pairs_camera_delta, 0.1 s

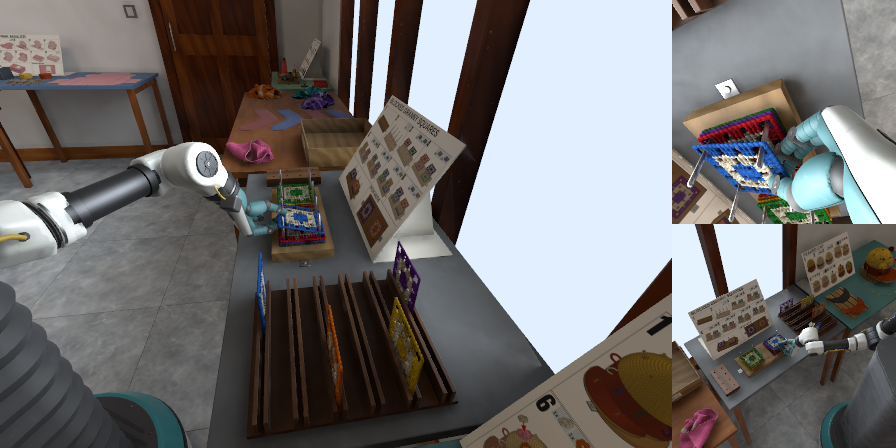R -123 -18 695, 72 -8 69, -31 85 43, 3, tips 15 37 124, 24 54 125, 6 54 125, -10 43 56, -22 42 51. Base. Camera 445, 3 -83 -56

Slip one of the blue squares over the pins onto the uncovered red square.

position x=+0 y=+0 z=+0 rotation rx=+0.0 ry=+0.1 rz=-0.1 grip=+6 thumb thumb_x=+0 thumb_y=-3 thumb_z=+0 index index_x=+0 index_y=+4 index_z=+0 middle middle_x=+0 middle_y=+4 middle_z=+0 ring ring_x=+0 ring_y=+0 ring_z=+0 little little_x=+1 little_y=-1 little_z=+1 | base forward=+0 left=+0 turn_left=+0.0
